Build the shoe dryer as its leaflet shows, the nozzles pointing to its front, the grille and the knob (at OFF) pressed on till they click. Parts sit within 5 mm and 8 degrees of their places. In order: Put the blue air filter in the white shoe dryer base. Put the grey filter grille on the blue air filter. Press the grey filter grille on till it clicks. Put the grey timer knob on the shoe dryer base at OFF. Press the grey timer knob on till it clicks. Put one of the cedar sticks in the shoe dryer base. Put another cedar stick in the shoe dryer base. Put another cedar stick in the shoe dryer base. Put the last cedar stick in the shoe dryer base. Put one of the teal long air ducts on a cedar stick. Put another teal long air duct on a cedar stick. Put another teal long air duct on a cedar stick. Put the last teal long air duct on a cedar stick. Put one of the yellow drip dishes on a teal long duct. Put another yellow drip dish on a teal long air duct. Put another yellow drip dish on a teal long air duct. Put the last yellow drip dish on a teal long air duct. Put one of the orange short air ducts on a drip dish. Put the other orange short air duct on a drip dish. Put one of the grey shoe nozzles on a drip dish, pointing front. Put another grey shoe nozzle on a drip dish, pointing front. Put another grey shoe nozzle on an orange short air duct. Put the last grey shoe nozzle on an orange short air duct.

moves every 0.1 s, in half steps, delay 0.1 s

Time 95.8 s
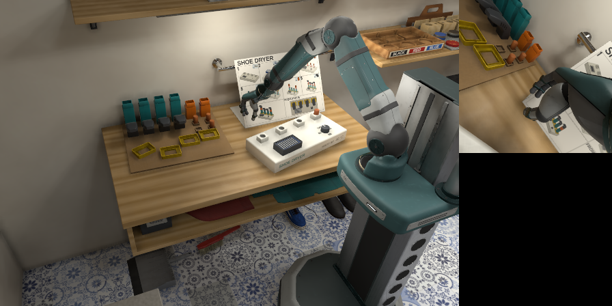C538 R520713591501600501437500578034t514522624i524571625m506572625e581597521

R397510524500490502500
R403508523500492500500
R413508523500492500500
R434506518
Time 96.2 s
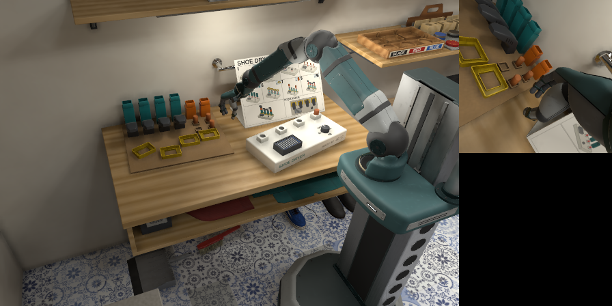C538 R497716597501600500431501572034t514522624i524571625m506572625e568612526

R455504512500496502500
R477502506
hold
hold
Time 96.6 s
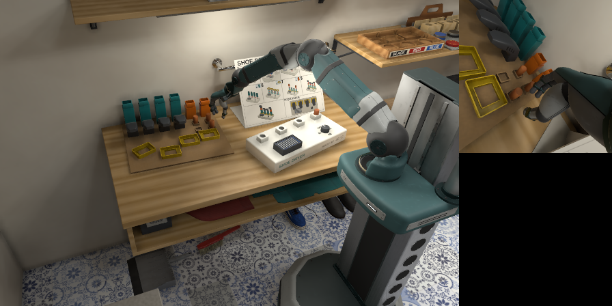C538 R491716599501600500430501571034t514522624i524571625m506572625e565617527

hold
B504500500
B515500500
B524500500
